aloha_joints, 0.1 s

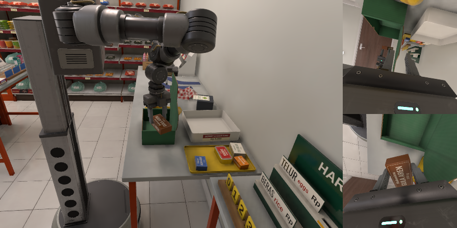R joints 94 25 -124 136 -66 -23 -93, 349 -208 183, 5 -1 -100, 94 34 5, 57. L joints 83 45 -122 92 -10 40 52, 499 167 215, -13 -86 -49, 99 -15 0, 30. Torso joints 898. Base. Camera 181 -997 635, 25 85 -47, 97 -25 5
[1.455, 0.790, -2.134, 1.598, -0.167, 0.704, 0.902, 0.27, 1.638, 0.430, -2.163, 2.378, -1.144, -0.399, -1.628, 0.52, 0.898, 0.000, 0.000, 0.000]

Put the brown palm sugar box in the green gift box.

[1.456, 0.790, -2.134, 1.601, -0.167, 0.701, 0.902, 0.27, 1.613, 0.222, -2.137, 2.369, -1.194, -0.431, -1.757, 0.49, 0.898, 0.000, 0.000, 0.000]
